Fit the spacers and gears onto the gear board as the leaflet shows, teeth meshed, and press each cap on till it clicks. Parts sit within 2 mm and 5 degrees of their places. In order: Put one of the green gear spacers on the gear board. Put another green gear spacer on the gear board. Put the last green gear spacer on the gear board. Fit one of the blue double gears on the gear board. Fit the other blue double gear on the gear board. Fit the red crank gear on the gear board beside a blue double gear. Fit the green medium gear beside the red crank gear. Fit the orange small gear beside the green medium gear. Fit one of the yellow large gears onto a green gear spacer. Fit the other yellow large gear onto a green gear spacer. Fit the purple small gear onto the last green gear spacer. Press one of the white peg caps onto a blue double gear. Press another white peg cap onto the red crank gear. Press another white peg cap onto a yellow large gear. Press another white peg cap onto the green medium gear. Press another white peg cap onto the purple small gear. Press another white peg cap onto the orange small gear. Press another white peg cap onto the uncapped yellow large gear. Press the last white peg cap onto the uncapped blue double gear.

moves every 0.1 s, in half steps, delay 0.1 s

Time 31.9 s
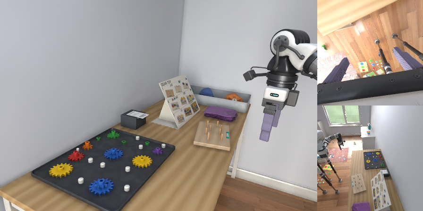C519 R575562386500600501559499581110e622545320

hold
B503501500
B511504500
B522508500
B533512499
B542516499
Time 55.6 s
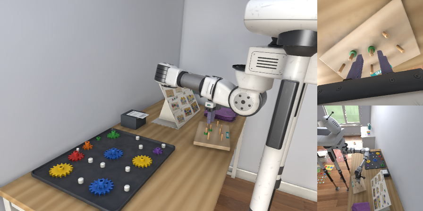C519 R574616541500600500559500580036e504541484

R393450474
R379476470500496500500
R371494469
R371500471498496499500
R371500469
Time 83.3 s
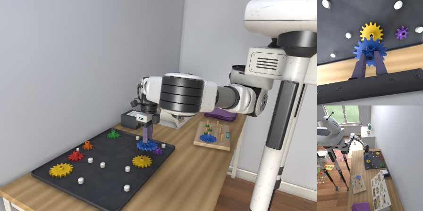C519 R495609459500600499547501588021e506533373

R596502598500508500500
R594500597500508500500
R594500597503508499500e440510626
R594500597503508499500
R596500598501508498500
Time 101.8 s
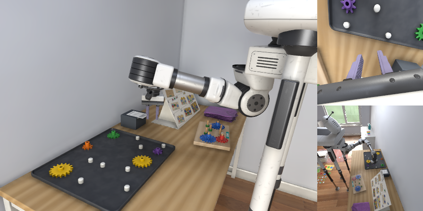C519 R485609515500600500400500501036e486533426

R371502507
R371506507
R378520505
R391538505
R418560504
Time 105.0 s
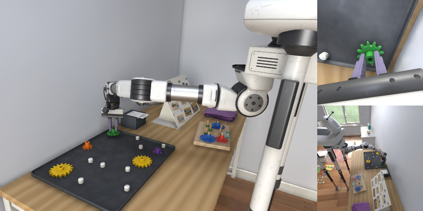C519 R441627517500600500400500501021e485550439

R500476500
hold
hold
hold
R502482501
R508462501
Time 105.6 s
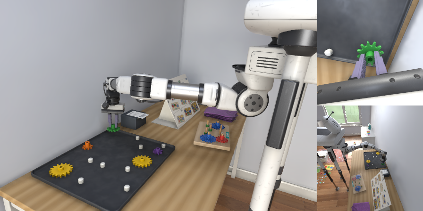C519 R441624517500600500400500501021e485547439

R531444502
R560438504
R592450508
R617468510
R629486512
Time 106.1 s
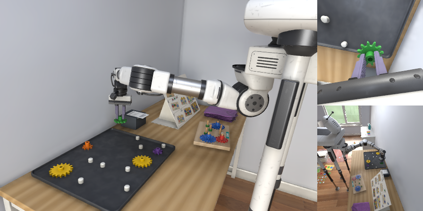C519 R457610518499600500400499501021e486537432

R631498511499502497500
R633502512
R633500512
R633500513
R633500513
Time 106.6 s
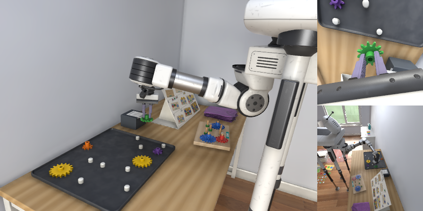C519 R492609521500600500400500502021e487532433

R633502512500502500500
R633500512
R631500513e510496558
R631500513e513502568
R631500513
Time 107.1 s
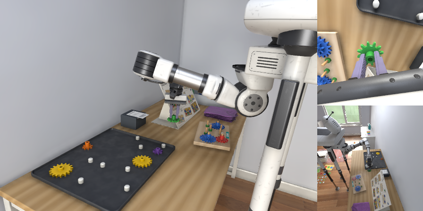C519 R528609524499600500400499503021e489529448

R631500513501502498500
R631500513
R631500511
R629502512
R627506512500502500500
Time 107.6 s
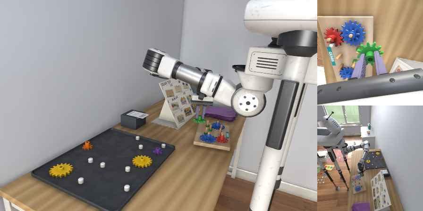C519 R564609528500600500400500503021e499528473

R613516511
R590526507
R558530505
R528530503
R510518501
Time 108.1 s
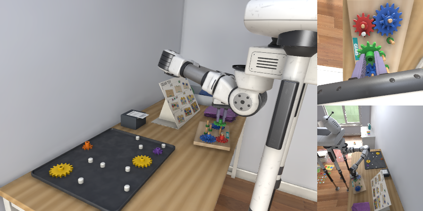C519 R588615530500600499400500504021e511532490

hold
hold
R498508499
R498516499
R500518500
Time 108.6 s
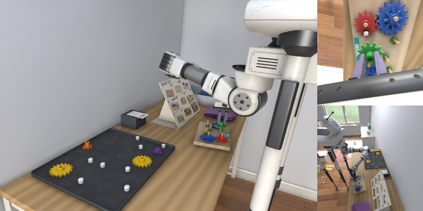C519 R589619530500600500400500504021e511534490

R500518500
R500522500
R500526500
R500528500
R500528500
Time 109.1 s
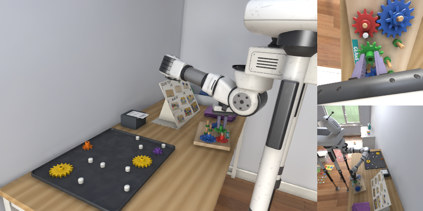C519 R589625530500600500400500504021e512537492

R500524500
R500518500
R500514500
R500510500
hold
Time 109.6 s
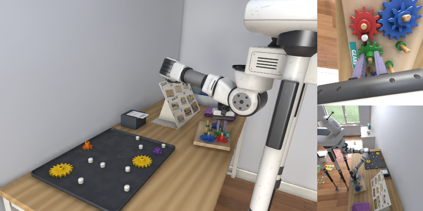C519 R589630529500600500400500504021e512540493

R500502500
hold
hold
R500502500500500500515
hold
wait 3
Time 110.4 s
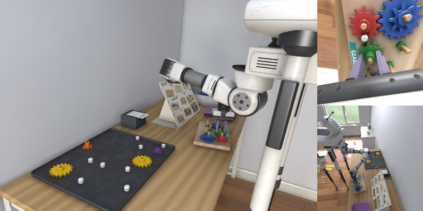C519 R589630529500600500400500504036e512540493

hold
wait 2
R500480500
R498460499
R486434497
R471418492500504500500
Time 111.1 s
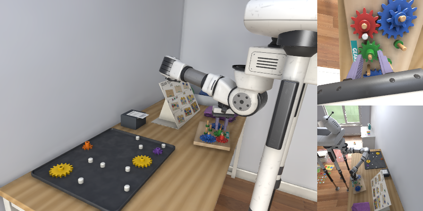C519 R588622529500600500400500504036e511535490

R436426483499518502500
R403446473499534502500
R383470466498542499500
R375488464498544499500
R372498465498542499500
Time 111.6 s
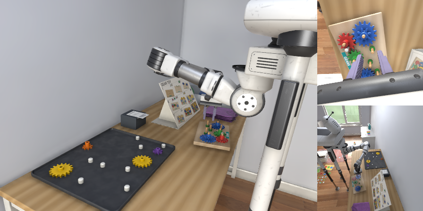C519 R562609522500600500406500533036e495528465

R374500466500542500500
R372500465500542500500
R372500465499542502500
R372500465497542501500
R372502465498542499500
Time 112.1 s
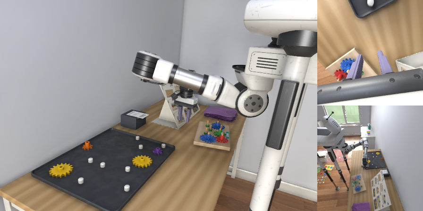C519 R527609513500600500426500567036e487530434

R372502465500540500500
R372500465500542500500
R372498465499542502500
R372500467499542502500
R372500467500542500500
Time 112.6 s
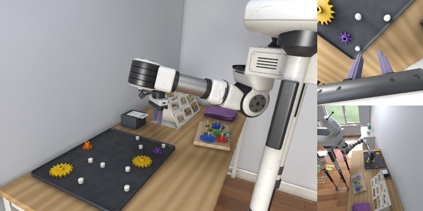C519 R492609504500600500456500590036e487533414

R372500465500542500500
R372500465499542502500
R372500467499542502500
R372500467500542500500
R372500465500542500500
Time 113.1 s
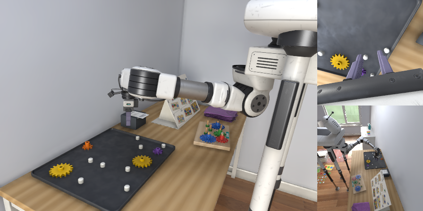C519 R457609494501600500494500600036e487538409

R372502467499542502500
R373504470499542502500
R379520471499546502500
R391538473499546502500
R418560481499528502500
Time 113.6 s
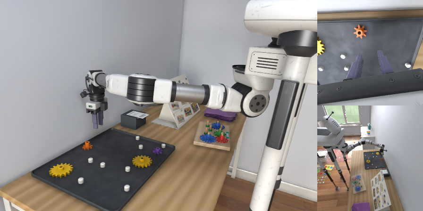C519 R424613485501600500534500594036e485546419

R447572488499510502500
R473562497
R490544503
R499522504
hold
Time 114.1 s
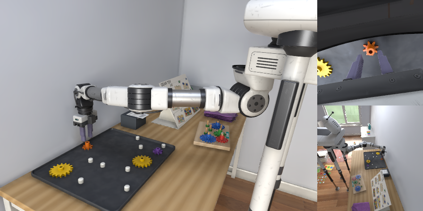C519 R417627483500600500538500593036e485554425

hold
hold
hold
R499514502
R497530503
R499536504
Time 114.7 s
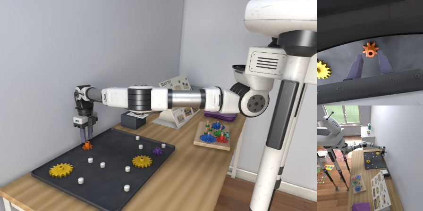C519 R416630483500600500538500593036e485556426

R499530502
R499518502
hold
hold
R501500498500500500464
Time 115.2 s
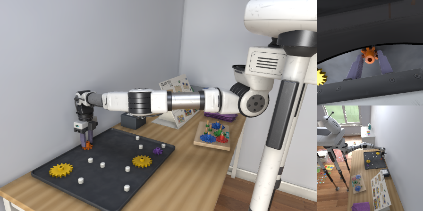C519 R416634484500600499538500593036e485558427

hold
hold
hold
hold
hold
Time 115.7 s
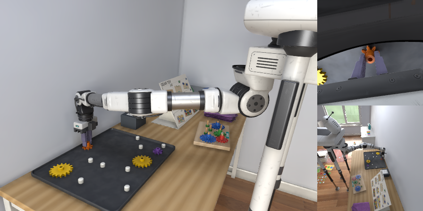C519 R416634484500600500538500593021e485558427

R500496500
R500478500
R500460500
R500454500
R500458500
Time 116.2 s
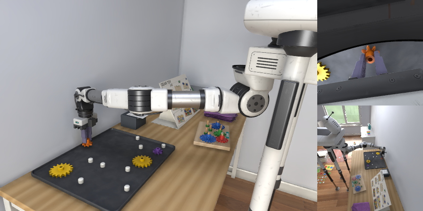C519 R416627484500600500538500593021e485555426

R500476500
R500492500
hold
hold
R502480501
R509460503
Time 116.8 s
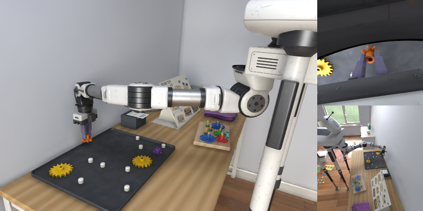C519 R417623484500600500538500593021e485552425

R534440512
R563434519
R595450530
R620472539
R631490543
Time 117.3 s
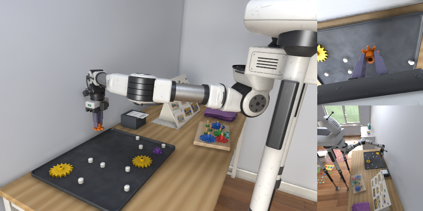C519 R436610490499600500538501593021e486542415

R631498543
R631502543
R633502545
R633500545
R633500545
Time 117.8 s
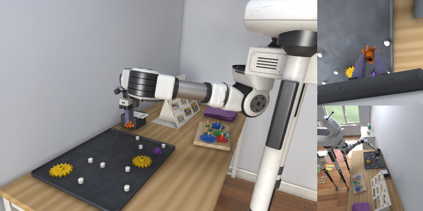C519 R472609502499600500538501593021e487538413

R633500543
R633500543
R633500545
R633502545
R631502543e498504575
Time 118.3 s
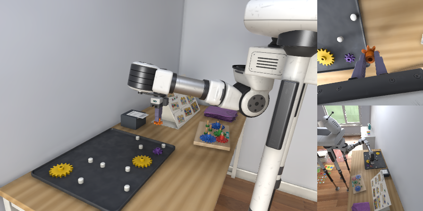C519 R508609514500600500538500593021e486536427

R629500542501502498500
R629500544
R631500544
R631500544
R629500542
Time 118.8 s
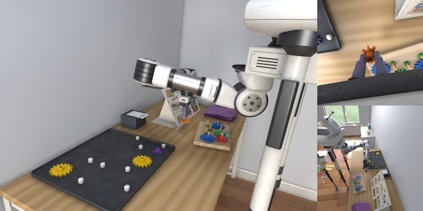C519 R543609525500600500539500592021e489536454

R629500542
R631500544
R631502544
R627504543502500501500
R612514538
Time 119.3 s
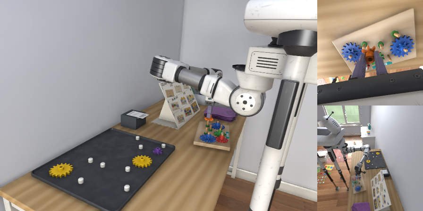C519 R579610537500600499538501592021e506536485

R593526532
R561532521
R530530510
R509518503
hold
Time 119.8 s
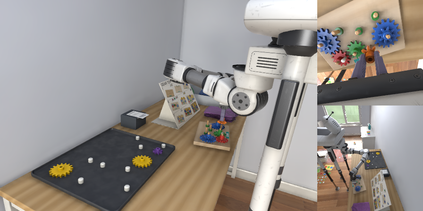C519 R593617541500600500539500592021e516540497

R498502499
hold
hold
hold
R499508502500504500500
R499516504500506500500
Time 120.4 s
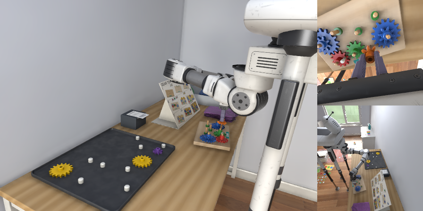C519 R593617541500600500539500592021e516541497

R499518502
R500518500
R500520500
R499526502
R500528500
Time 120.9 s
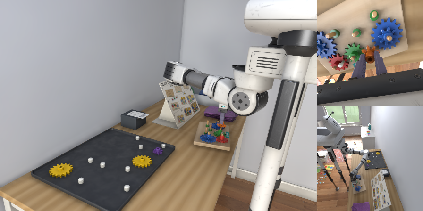C519 R593622542500600500541500591021e516544497

R500528500
R500524500
R500520500
R500514500
R500510500
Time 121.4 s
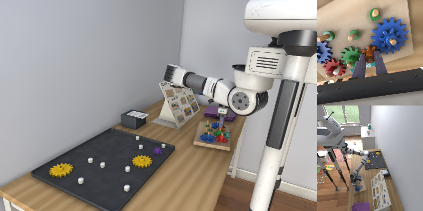C519 R593629542500600500541500591021e517547498

R500506500
hold
hold
R500502500500500500515
hold
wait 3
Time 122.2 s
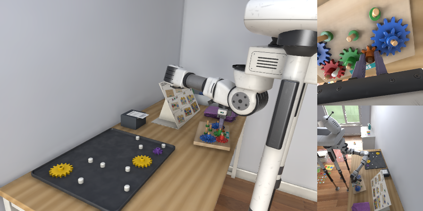C519 R593630542500600500541500591029e517548498

hold
hold
hold
R500480500
R498458499
R488432492
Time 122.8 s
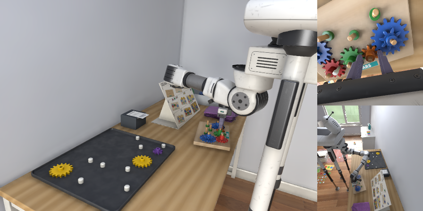C519 R593626542500600500541500591036e517545498

R475418479
R445426456
R416446436
R399470424e418482392
R395490418
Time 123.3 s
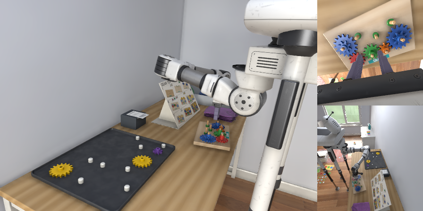C519 R576609529500600501541499591036e501535479

R394500415
R394500415
R396500416
R396502416
R393502417
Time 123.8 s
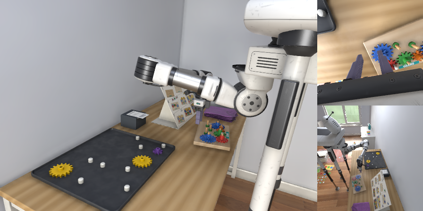C519 R547609507500600501541499591036e487533440

R393502417
R396502416
R396500416
R395500418
R395500418e546508378
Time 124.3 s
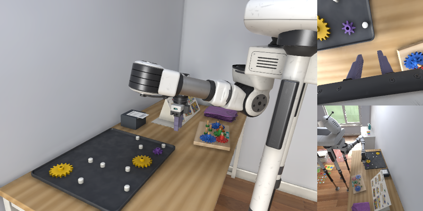C519 R518609484500600501541499591036e491533399

R395502418498500499500
R396506420
R399522424
R410540429
R433560448
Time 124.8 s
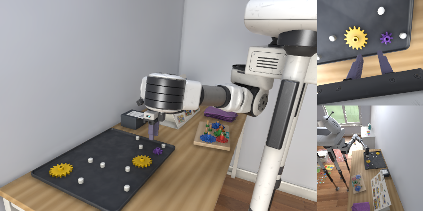C519 R491614463501600500541499591036e504537375

R456572468
R477564486
R493544496
R500522500
hold
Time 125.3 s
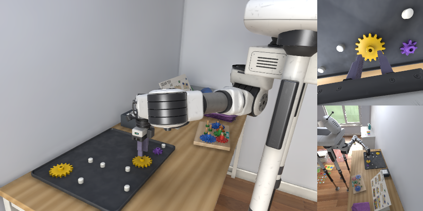C519 R485628458500600500541500591036e504544373

hold
R500500500
R500502500
R497518501
R496532505
R496536505
R499530502
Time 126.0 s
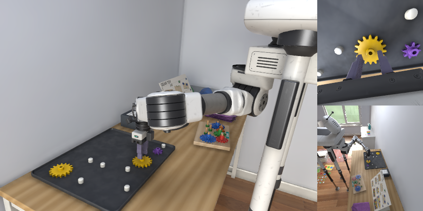C519 R484632459500600500541500591036e503547374

R500518500
R500506500
hold
R500498500500500500464
hold
R500500500
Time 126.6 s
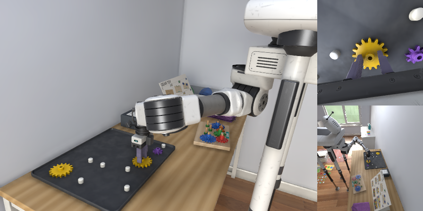C519 R484635459500600500541500591036e502548375

hold
hold
hold
R500498500
R500480500
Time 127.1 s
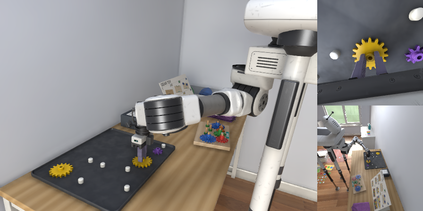C519 R484635459500600500541500591021e502548375

R500460500
R501454498e506478494
R501458498e506484494
R500476500
hold
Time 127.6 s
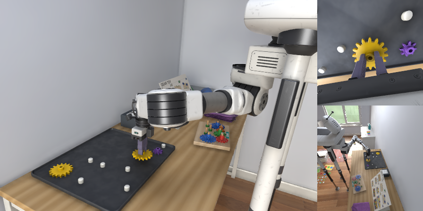C519 R484626459500600500541500591021e504543373

hold
R501480503
R506458506
R525438521
R548430539500498500500
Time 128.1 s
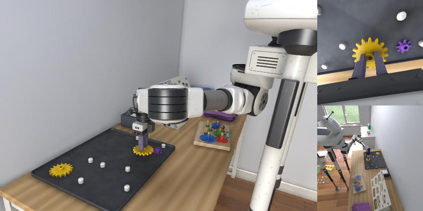C519 R487618461500600500541500591021e504539374

R574444561500496500500
R594468578500496500500
R603488588498496499500
R605496589500496500500
R605500589501496498500
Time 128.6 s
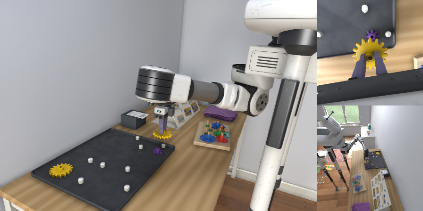C519 R511609482499600499537501593021e493533395

R605500589501496498500
R604500590501494498500
R604500590
R605500589502496501500
R605500589502496501500
